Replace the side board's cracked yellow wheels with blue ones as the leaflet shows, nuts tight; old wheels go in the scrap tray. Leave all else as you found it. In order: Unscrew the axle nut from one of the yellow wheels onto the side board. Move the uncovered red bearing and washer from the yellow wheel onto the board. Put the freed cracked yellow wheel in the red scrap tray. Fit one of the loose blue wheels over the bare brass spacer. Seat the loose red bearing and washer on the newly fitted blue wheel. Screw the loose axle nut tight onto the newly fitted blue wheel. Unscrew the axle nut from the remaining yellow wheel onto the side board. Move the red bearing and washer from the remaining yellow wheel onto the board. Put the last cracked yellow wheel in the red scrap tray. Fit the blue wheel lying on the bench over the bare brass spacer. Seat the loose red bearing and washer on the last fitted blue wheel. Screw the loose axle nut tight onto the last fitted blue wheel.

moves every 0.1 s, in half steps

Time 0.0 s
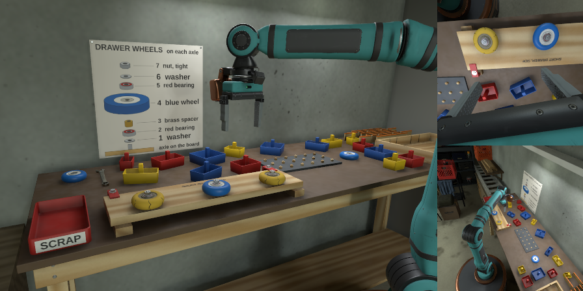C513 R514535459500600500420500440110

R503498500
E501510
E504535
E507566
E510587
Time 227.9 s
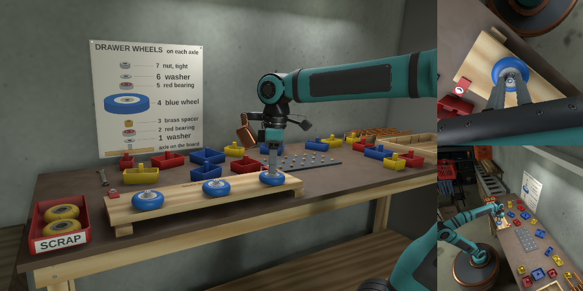C513 R537565454500600500492500400019

R500500500500362500500
R500498498500362500500
R501498498500360500500
R501498498500360500500
R501498499500360500500
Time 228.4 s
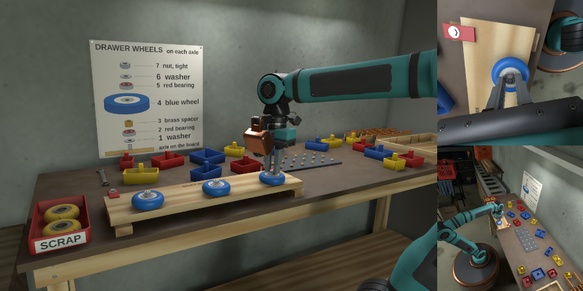C513 R537565454500600500581500441019

R502498499500360500500
R502498499499360498500
R500498500500366498500
R500498500500390500500
R500498498500422500500
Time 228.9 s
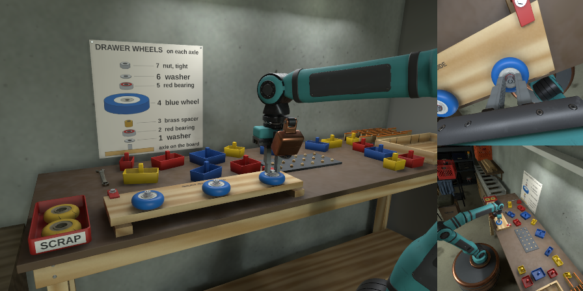C513 R537565454500600500594500535019

R501498498500456500500
R501500498
hold
R501500498500500500481
R501498498500500500500
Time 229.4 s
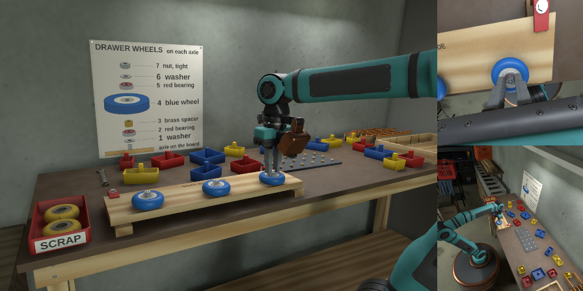C513 R537565454500600500585500552016

hold
hold
hold
hold
R501498498500516500500
R501498498500538500500
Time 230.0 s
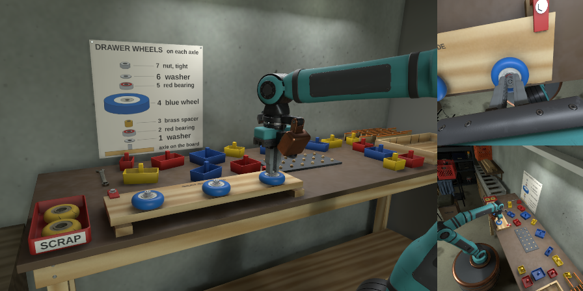C513 R537565454500600500586500551012

R501498498500574500500
R501498498500606500500
R501498498500628500500
R500498498500636500500
R500498498500640500500
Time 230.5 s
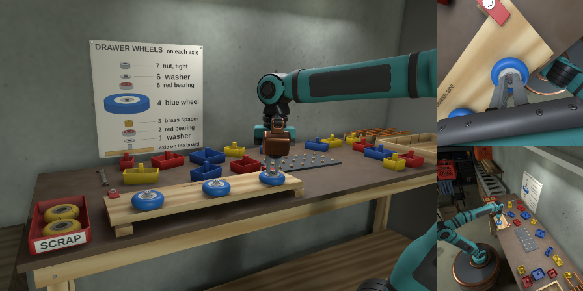C513 R537565454500600500598500480012

R500498498500640500500
R499498498501640502500
R499498498501640502500
R500498500501640501500
R500498500500640500500
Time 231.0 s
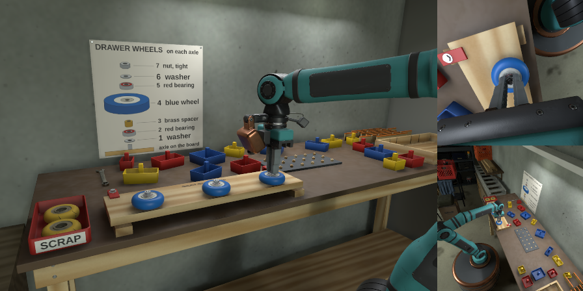C513 R537565454500600500532500405012

R500498500500638500500
R500498500502638500500
R500498500502640500500
R500498500502640499500
R500498500502640499500
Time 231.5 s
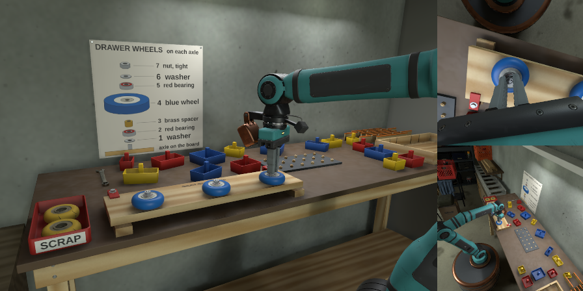C513 R537565454500600500436500423012

R500498500502640499500
R500498500500640500500
R500498500500640500500
R500498500500638500500
R500498500502638500500
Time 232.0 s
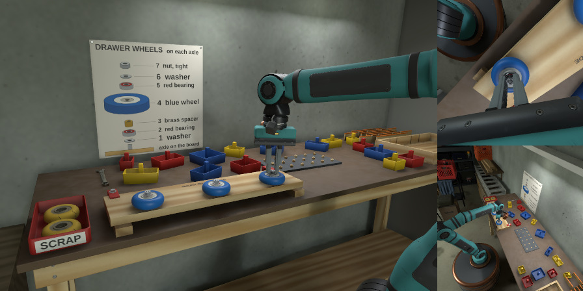C513 R537565454500600499401500516012

R500498500502640500500
R500498500500640500500
R500498500500640500500
R500498500500634500500
R500498500500610500500
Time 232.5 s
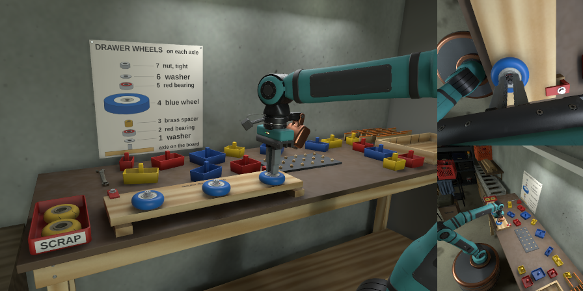C513 R537565454500600500462500592012

R500498500500578500510
R500498500500544500507
R502498498500518500500
R502498498500490500500
R502498498500464500500
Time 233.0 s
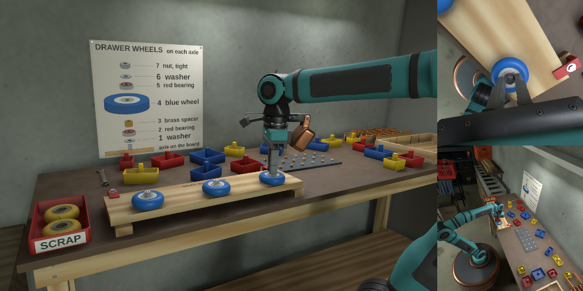C513 R537565454500600500495500600019

R500498500500428500500
R500498500500398500500
R500498498500378500500
R501498498500370500500
R501500498500368500500
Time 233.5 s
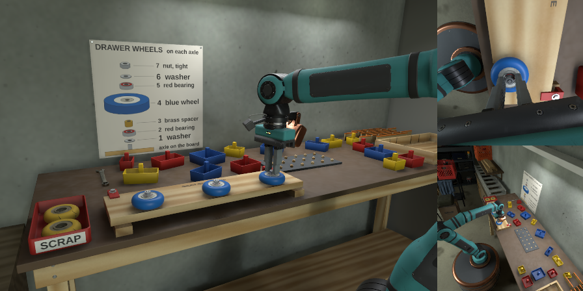C513 R537565454500600500431500573019

R501500499500368500500
R502500499500368500500
R502498499500368500500
R500498500500368500500
R500498498500368502500
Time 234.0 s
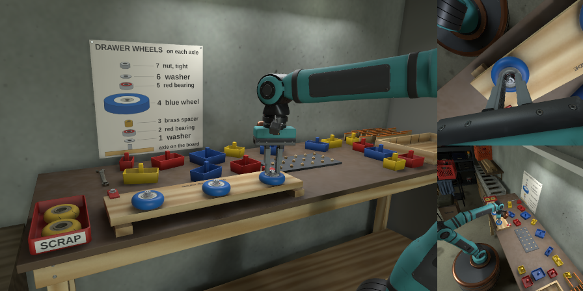C513 R537565454500600500401500484019

R500498498500368502500
R501498498502368501500
R501498498502368501500
R501498499500368500500
R502498499500370500500
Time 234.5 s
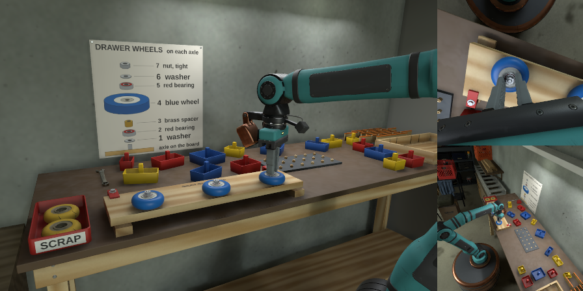C513 R537565454500600500458500409019

R502498499500370500500
R502498500500368500500
R502498500500368500500
R500498500500368500500
R501498498500372500500
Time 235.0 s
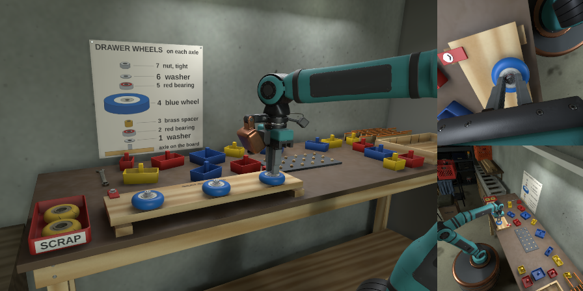C513 R537565454500600500551500414019

R501498498498396499500
R501500499499424499500
R500500500500458500500
R500500500500480500500
hold
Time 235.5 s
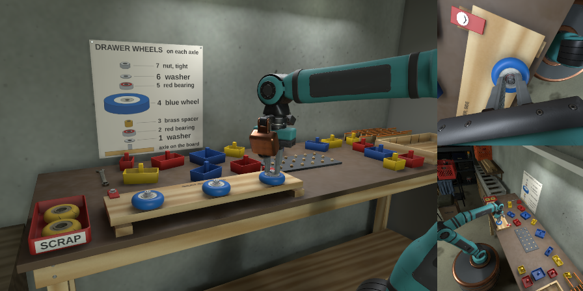C513 R537565454500600500588500452019

R501498497500500500481
hold
hold
R500498500500500500500
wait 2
R500498500500516500500
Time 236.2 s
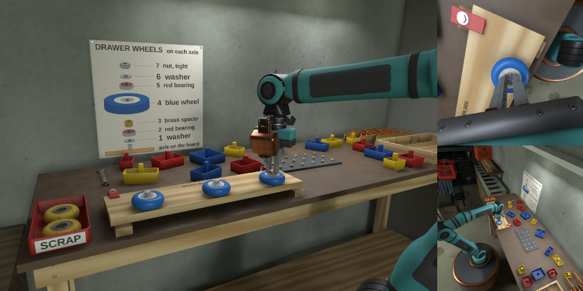C513 R537565454500600500588500452012

R500498500500536500500
R500498500500572500500
R500498500500600500500
R500498500500620500500
R500498500500628500500
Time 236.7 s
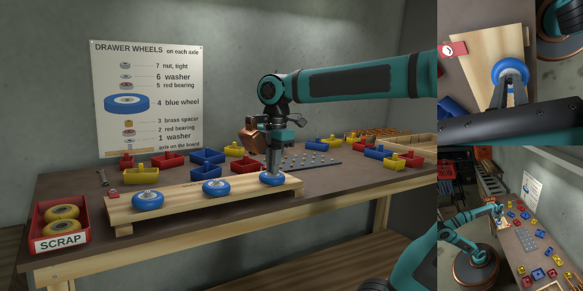C513 R537565454500600500545500410012

R500498500502630501500
R500498500502630501500
R500498500502630500500
R500498500500630500500
R500498500500630500500
